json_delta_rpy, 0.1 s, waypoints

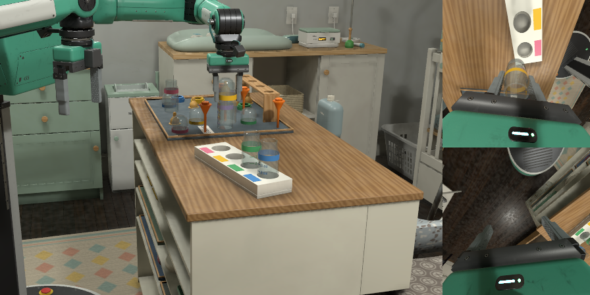R 421 -271 1096, 0 0 -100, 0 100 0, 110. L 559 248 1014, 0 1 -100, -87 -49 -1, 51. Base. Camera 1116 -1316 1385, -33 90 -30, 94 35 1

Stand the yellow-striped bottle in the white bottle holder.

{"right": {"position": {"x": 0.0, "y": -0.2, "z": 0.4}, "rotation": {"roll": 0.0, "pitch": -0.1, "yaw": 0.0}}, "left": {"position": {"x": 49.1, "y": -78.3, "z": -36.1}, "rotation": {"roll": -0.3, "pitch": 0.4, "yaw": -0.1}, "grip": 0.42}, "base": {"forward": 0.0, "left": 0.0, "turn_left": -0.1}}
